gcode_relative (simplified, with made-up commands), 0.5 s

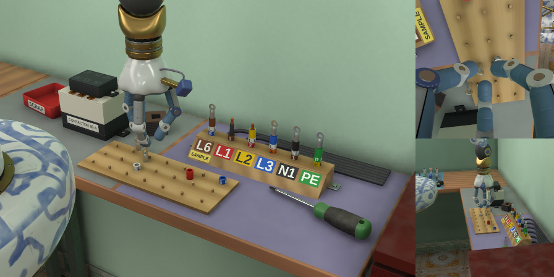R 444 57 788, 0 0 -100, -83 55 0, 18, tips 0 -17 146, 14 8 146, -14 9 146. Base. Camera -151 -544 1243, 69 54 -48, 62 -78 1

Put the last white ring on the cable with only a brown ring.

G91 G1 X-16.9 Y10.0 Z-27.5 A0.0 B-0.3 C4.7 S17.7
